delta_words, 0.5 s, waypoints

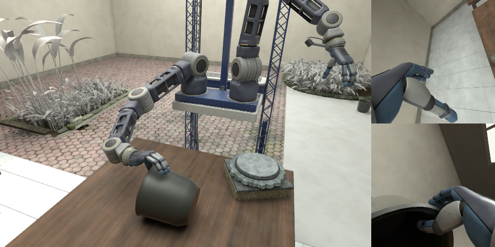R -69 475 612, 66 53 -53, 46 -85 -27, 38, tips 13 14 105, 17 64 105, 3 65 105, -11 65 102. L 558 238 871, 0 100 0, -28 0 96, 81, tips 13 10 103, 18 -89 104, 3 -89 105, -11 -90 102. Camera 639, 0 44 90, 100 -1 0

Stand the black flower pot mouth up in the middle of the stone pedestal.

R left 1 up 1 close 13t500507500i500494500m500493500r500494500 L right 0
